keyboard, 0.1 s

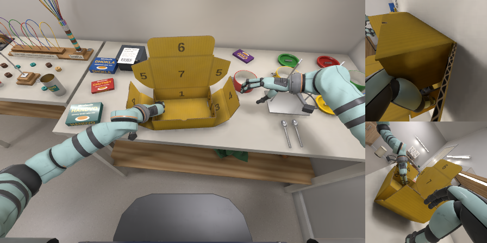R 243 430 375, -44 88 15, -84 -47 29, 63, tips 13 1 105, 18 77 105, 3 77 105. L -111 521 401, -18 60 78, -97 -1 -22, 0, tips 11 -31 104, 20 -40 105, 3 -43 105. Base. Head 0 52. Camera 552, 0 85 53, 100 0 0

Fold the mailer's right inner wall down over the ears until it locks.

R> f10
